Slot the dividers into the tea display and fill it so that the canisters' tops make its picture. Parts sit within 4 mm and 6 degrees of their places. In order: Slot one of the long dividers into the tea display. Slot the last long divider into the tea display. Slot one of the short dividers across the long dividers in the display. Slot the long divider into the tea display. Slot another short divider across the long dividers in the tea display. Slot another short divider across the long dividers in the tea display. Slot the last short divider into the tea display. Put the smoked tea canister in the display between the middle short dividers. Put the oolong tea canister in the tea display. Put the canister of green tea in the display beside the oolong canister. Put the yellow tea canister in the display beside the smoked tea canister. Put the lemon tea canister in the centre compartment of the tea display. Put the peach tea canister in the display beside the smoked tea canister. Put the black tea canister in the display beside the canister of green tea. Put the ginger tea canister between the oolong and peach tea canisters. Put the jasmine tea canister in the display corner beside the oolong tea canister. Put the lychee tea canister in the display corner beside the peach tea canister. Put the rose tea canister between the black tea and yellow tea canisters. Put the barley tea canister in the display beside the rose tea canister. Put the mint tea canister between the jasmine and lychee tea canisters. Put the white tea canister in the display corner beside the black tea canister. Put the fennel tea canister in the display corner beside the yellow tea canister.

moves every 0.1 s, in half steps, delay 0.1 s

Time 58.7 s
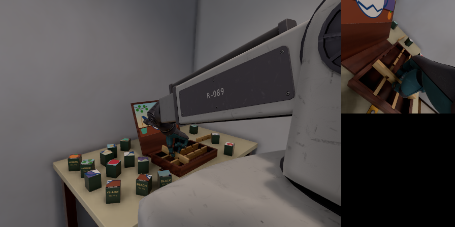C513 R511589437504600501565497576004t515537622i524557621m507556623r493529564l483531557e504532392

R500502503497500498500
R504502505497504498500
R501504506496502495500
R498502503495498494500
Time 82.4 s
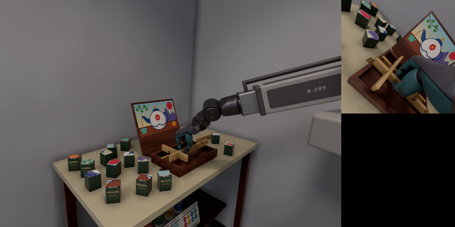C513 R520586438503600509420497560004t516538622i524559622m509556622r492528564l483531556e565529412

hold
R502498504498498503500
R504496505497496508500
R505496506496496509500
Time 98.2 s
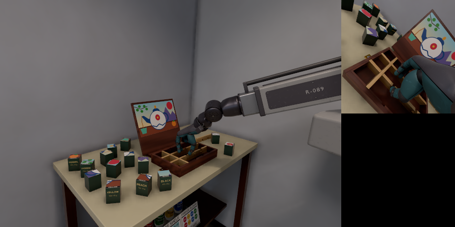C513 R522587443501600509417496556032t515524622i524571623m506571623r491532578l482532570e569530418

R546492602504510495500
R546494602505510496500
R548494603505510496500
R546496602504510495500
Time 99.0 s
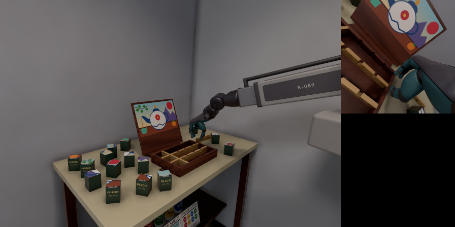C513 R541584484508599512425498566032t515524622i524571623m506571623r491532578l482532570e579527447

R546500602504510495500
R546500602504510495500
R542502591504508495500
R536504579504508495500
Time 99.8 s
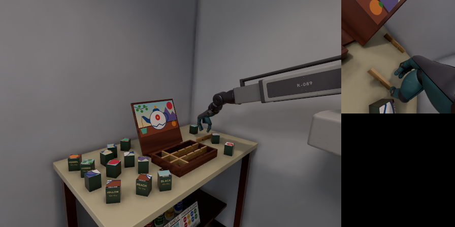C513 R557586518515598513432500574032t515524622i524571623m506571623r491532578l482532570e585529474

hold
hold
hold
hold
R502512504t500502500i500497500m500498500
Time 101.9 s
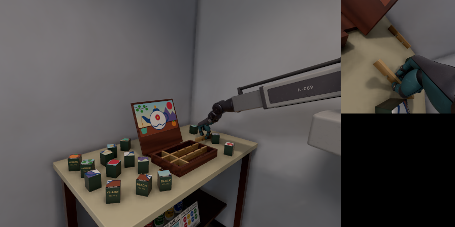C513 R557597519515598514433500574005t515537621i523557622m507556623r491531577l483532568e586539475

Rr500499496l501500496
Rr500499496
Rr500499496l501500496
Rr500499496l501500496
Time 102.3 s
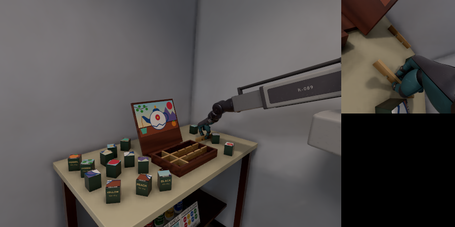C513 R557597519515598514433500574004t515537621i523557622m507556623r491530572l483531562e586539475

R502492501
R502480501m499494497r500499496l500500497
R500460500500498500500
R498446496500494500500r500500496
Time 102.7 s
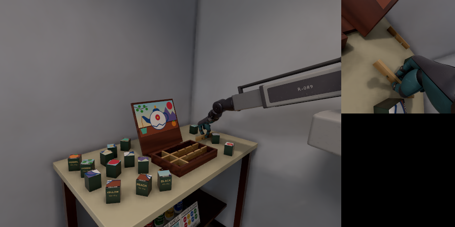C513 R558595519515598514433500574004t515537621i523557622m507556623r492529568l483531558e586537475

R493450482502480501500
R488464466502468501500
R486476459499462502500r500500497
R487484458499460502500
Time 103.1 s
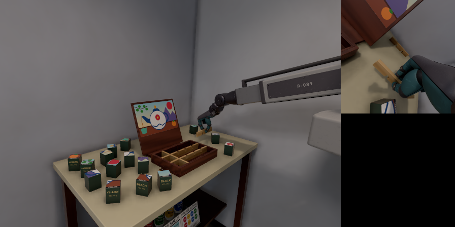C513 R555585514513598517422499562004t515537622i523556622m506556622r492529566l483531557e587530472

R486490459499460502500
R486490459499462502500
R486492459498462503500
R487492460498460503500
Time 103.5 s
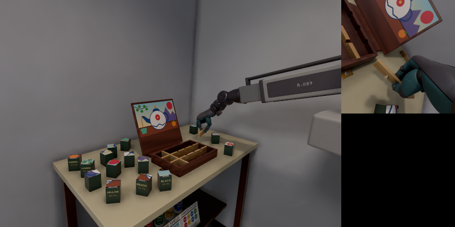C513 R552583505508598520408499538004t515537622i523556622m506556622r492528565l483531557e590527469

R486492459499460502500
R486494459499460502500
R486494459498460503500
R487494460498462503500
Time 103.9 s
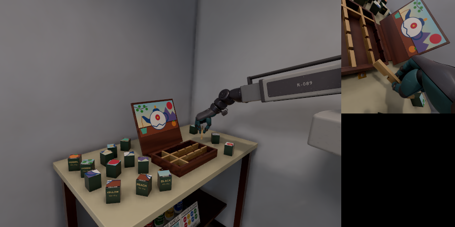C513 R549581496501598521401499510004t515537622i523556622m506556622r492528565l483531557e591526467

R486494462497462500500
R487496460497460500500
R487496460499460502500
R486496462499462502500
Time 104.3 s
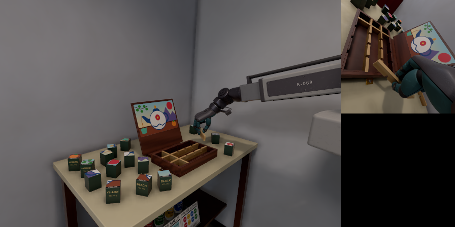C513 R546580488495598520402498482004t515537622i523556622m506556622r492528565l483531557e590525467

R486496462497462500500
R486496462497462500500
R487496460497460500500
R487496460497462500500
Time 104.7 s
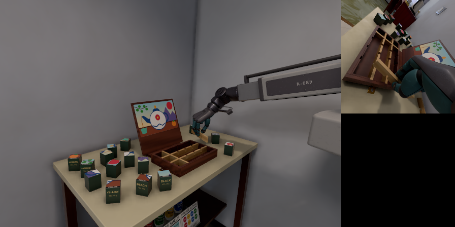C513 R542579479489598517410498456004t515537622i523556622m506556622r492528565l483531557e587524467

R486498462497462500500
R486500462499462502500
R488502466499464502500
R490504470497470500500
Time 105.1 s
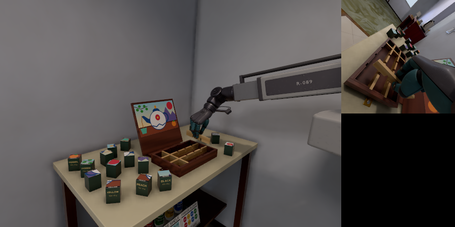C513 R539579470485598513426498433004t515537622i523556622m506556622r492528565l483531557e581524467

R493516482497480500500
R498528493497490500500
R501526498
R502516501
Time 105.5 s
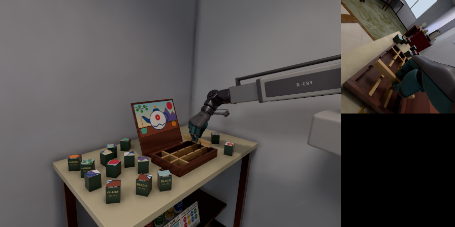C513 R537583466483598510435496424004t515537622i523556622m506556622r492528565l483531557e578527467

R500506503
R500504503
hold
hold
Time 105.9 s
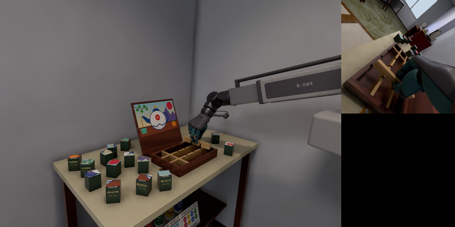C513 R537585466483598510435496424004t515537622i523556622m506556622r492528565l483531557e577530467

R502500501
hold
Rt500511496m499495498
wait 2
R503502502503500502500
R506504502505500504500
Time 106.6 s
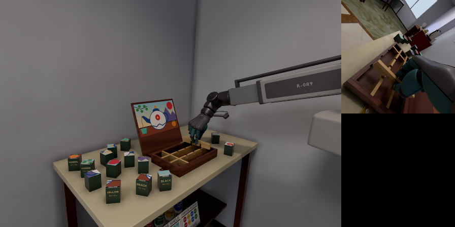C513 R537585466483598510435496424004t515537621i523556622m506556623r492528565l483531557e577530467

R506506502
R503508502
hold
R500502503
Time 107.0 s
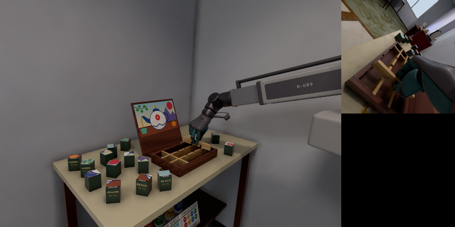C513 R538587466482598512435497424004t514537621i523556622m506556623r492528565l483531557e579531466

R500502503
R502502501500504500500
R503502500500502500500
R504502498
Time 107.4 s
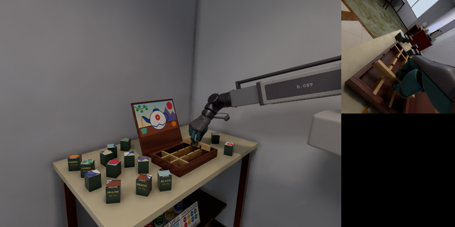C513 R538587466482598512434497425004t514537621i523556622m506556623r492528565l483531557e579531466

R502504501497498498500
R500504503495500496500
R501502506
R504502505497502498500
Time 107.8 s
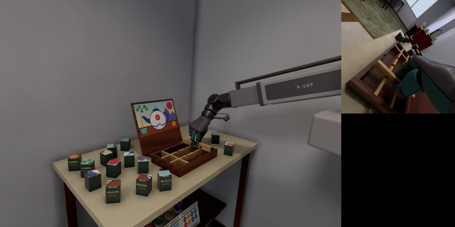C513 R538588466483598510434497425004t514537621i523556622m506556623r492528565l483531557e578532467

R500502503497500498500
R497504500500496497500
R499506502
R499508504498500499500
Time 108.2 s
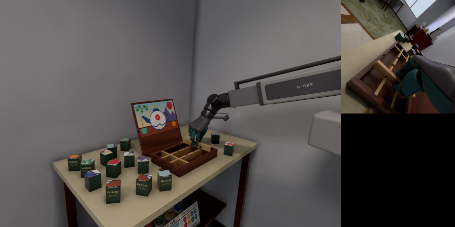C513 R538588466485598509435497424004t514537621i523556622m506556623r492528565l483531557e577532468

R501510506499502502500
hold
R500510503
hold
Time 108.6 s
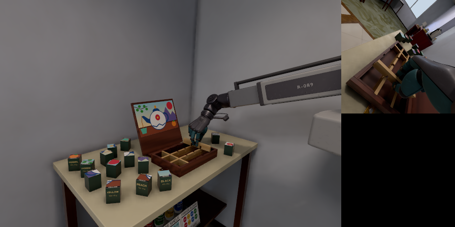C513 R538588466484598509434496425004t514537621i523556622m506556623r492528565l483531557e577532468

hold
R500498500496504495500
R498490499495508494500t502511496m500494497
R498494499496508495500
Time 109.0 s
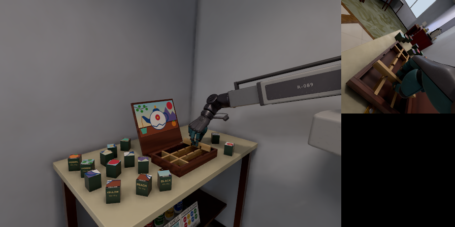C513 R538588466486599508434497425004t514537621i523556621m506556623r492528565l483531557e577532468

R500500500t502512496
R502504501498502499500
R500502503499502502500
R500502503499498502500
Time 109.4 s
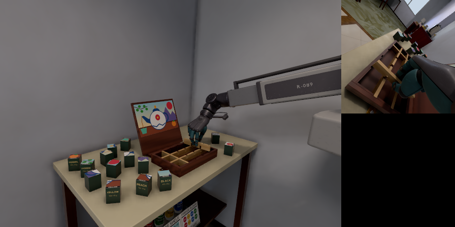C513 R537588466489599507431497428004t515537622i523556621m506556622r492528565l483531557e576532468

R502502501500494500500
R500502503500496500500
R499502504502502501500
R499504504502504504500
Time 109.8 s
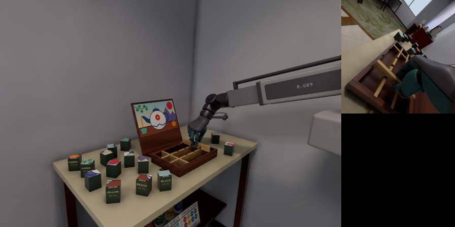C513 R537588466488599507432497427004t515537622i523556622m506556622r492528565l483531557e576532468

R502504501504500505500
R503506502
R502506504503498502500
R500506503503500502500
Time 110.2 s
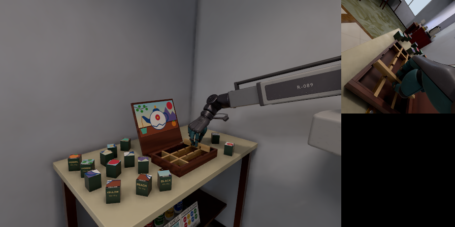C513 R537589466486599509432496427004t515537622i523556621m506556622r492528565l483531557e577533467

R498506499502504501500
R500508500
R503510502500498500500
R503510502
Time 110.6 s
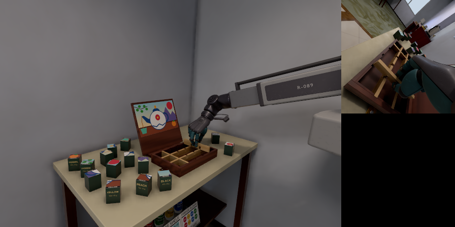C513 R537589466485598510431497428004t515536622i523556621m506555622r492528565l483531557e578533466

R502512501m500496499
R502512501498500499500
hold
hold
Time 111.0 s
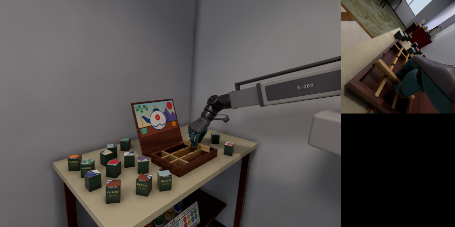C513 R537589466485598510432497427004t515536622i523556621m506555622r492528565l483531557e578533466

hold
hold
R498502503509498492500t502516494i499493498m499494497
R496498502514494485500m499493497
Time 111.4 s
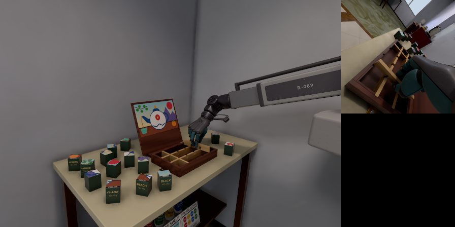C513 R537589466485598510431497427004t515537622i523556621m506555622r492528565l483531557e578533467

R498498503513496490500t502517493
R500502503508498499500m500494497
R503502502505498504500
R505502504502496504500
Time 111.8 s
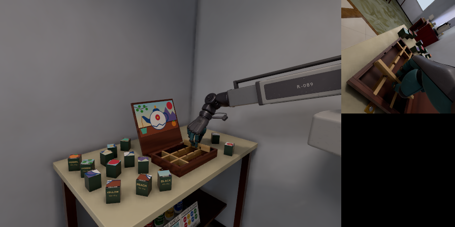C513 R537589466490598518433507426004t515536622i523556621m506555622r492528565l483531557e575531464

R502504501502500501500
R498504499503506502500
R501504498504504505500
R504506501504498505500
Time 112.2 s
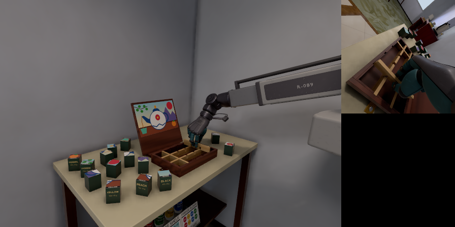C513 R537590466489597520432507427004t515536622i523555621m506555622r492528565l483531557e576531463

hold
R502502501
R502502501
hold
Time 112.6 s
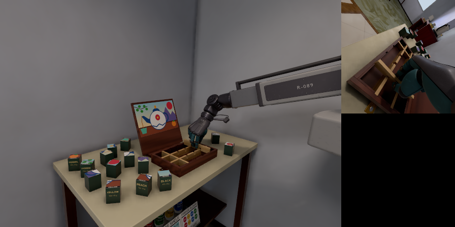C513 R538590466487597521433507426004t515536622i523556621m506555622r492528565l483531557e577532462

hold
hold
R500500503498500499500t503525488i498489496m499490495
R500502503497498498500t503530485i497486495m499487494
R500506503496498499500t504531484i497485494m499486493
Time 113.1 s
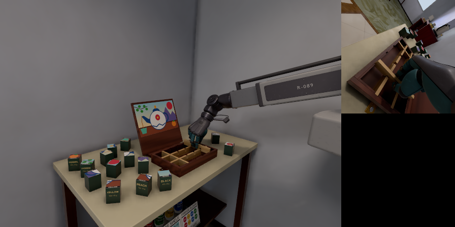C513 R538590466487597521433507426004t515537622i523556621m506555622r492528565l483531557e577532462

R500510503
R500512503i497485494
R502514504
R502512504
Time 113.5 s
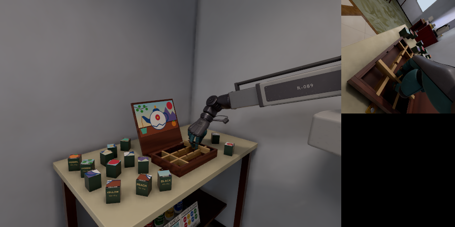C513 R537592466487597519434506425003t514537622i523555621m503555622r492528565l483531557e576533463

R500512503
R500516503i499483493
R499518504
R499516504
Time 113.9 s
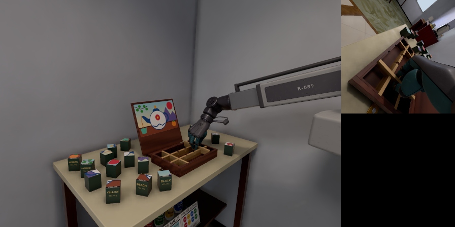C513 R538593466487597519434506425003t514537622i522555621m503554622r492528565l483531557e576535463

Rt503531484i495486495m502488494
hold
hold
Ri497485494
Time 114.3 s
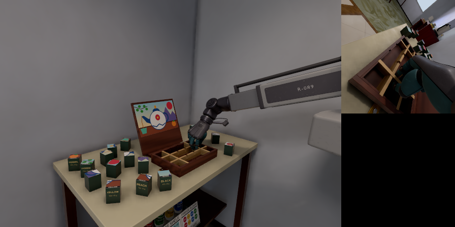C513 R538595466487597519434506425003t514537622i523555621m504554622r492528565l483531557e576536463

R499506504t505536479i497482492m501484491
R499510504t505537478i497481492
R500512503
hold
hold
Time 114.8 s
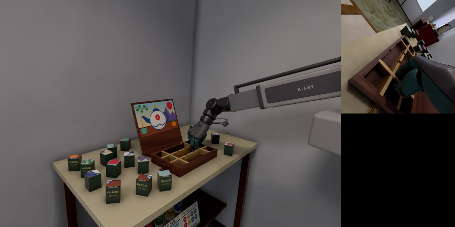C513 R537595466487597519434505425002t515537622i524555621m507554622r492528565l483531557e576536463

Rt503529485i496486494m498488494
R502506504t501510496i499495498m499496498r500500499
Rt500499500i501500500m501500500r500500501l501500500
R500506503i501500500m502501500r499500500l500500499
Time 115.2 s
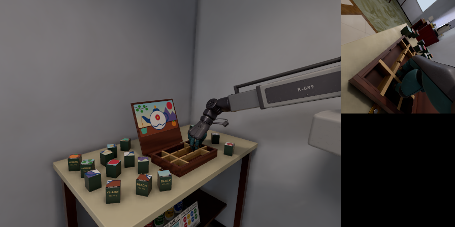C513 R538595466487597519434505425003t514537622i523556621m504555622r492528565l483531557e576536463

Rt500499500i500501500r500500499l499500500
Rm500501500r500500499l500500501
Rt500498500i500503501m500503500l500500501
Rt500495500i500508502m501508500r500500503l501500504
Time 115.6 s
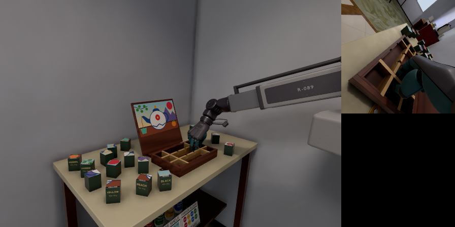C513 R537596466487597519434506425007t515534622i524557621m506556622r492528565l482531556e576537463

Rt500494500i500510502m500509500r500500505l500500505
Rt500497500i499506501m500505500r500502509l500500509
Rl500500505
R500498503t500501500r500501504l500501508
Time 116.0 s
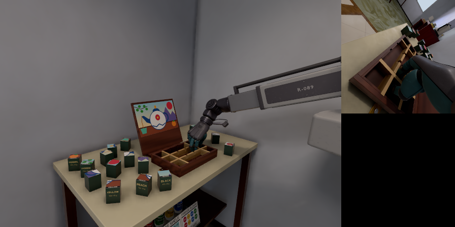C513 R538596466487597519434506425020t515529622i524564623m507565622r492529570l483531561e576537463

R500496503r499501504l500502506
R500492503l500501503
R502484501i500499500l500501502
R503472502500502500500r500501501l500501502
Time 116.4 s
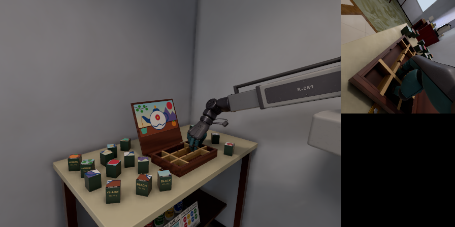C513 R537595466487597519434506425020t515530622i523566623m507564622r491531577l482532568e576536463

R506458509498508499500
R508450516497516498500l500500502
R509454524497524498500
R512462531496530499500
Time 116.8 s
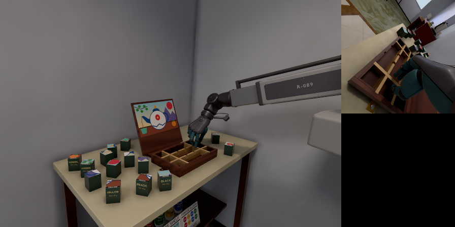C513 R538587468489598518430506429019t515530622i523565623m507564622r491532579l482533570e578529463

R513468532494534498500
R513472532494534498500
R513476530497530498500
R510480523498522499500
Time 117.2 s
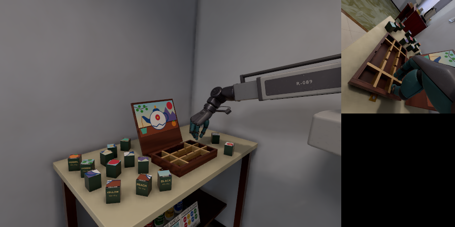C513 R541580474495598517415504447019t515530622i523565623m507564622r491532579l482532570e582523465

R506490515498516499500
R504500511498510499500
hold
hold
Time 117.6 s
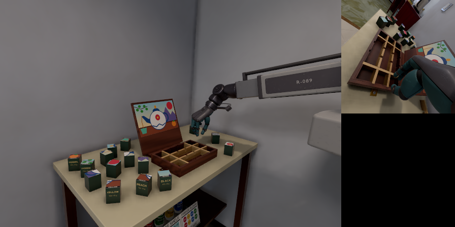C513 R542578477498599516409504458019t515530622i523565623m507564622r491532579l482532570e584521466

hold
B501501500
B510505500
B524511500
R498504506 B536518500
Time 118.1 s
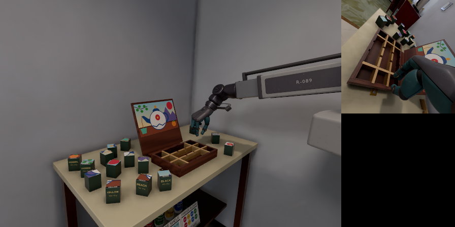C513 R542577478497599516409504459019t515530622i523565623m507564622r491532579l482532570e582521467

B541520500
B536518499
B524512499
hold
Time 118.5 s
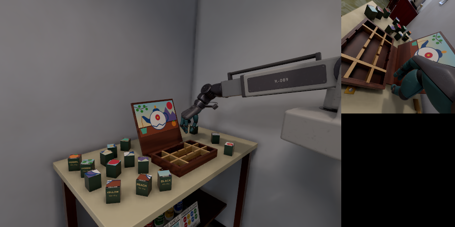C513 R528578490498599516409505459019t515530622i523565623m507564622r491532579l482532570e570521478

hold
hold
hold
hold
